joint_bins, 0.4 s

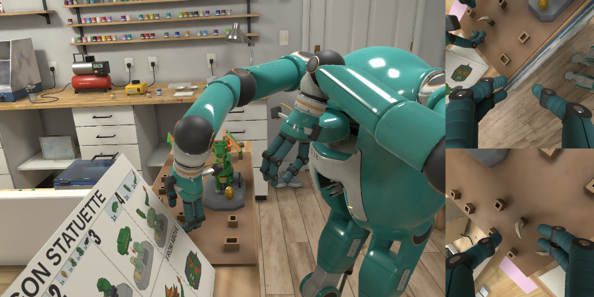R joints 109 6 -86 35 -95 103 131, 564 -5 959, 4 -44 -90, -14 89 -44, 51, tips 0 -35 146, 12 34 146, -12 34 147. L joints 85 57 -45 138 -98 100 -74, 372 103 1041, 35 -14 -93, -92 -21 -32, 36, tips 0 27 145, 12 -26 147, -12 -26 147. Torso joints 466. Base. Camera 776 667 1372, -41 -84 -36, -89 45 -5

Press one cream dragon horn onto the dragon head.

117 149 126 166 126 121 148 73 128 134 128 128 122 128 128 122 128 128 128 128 128 128 128 128 73 128 128 128 128 128 128 128 128 128 128 128 128 128
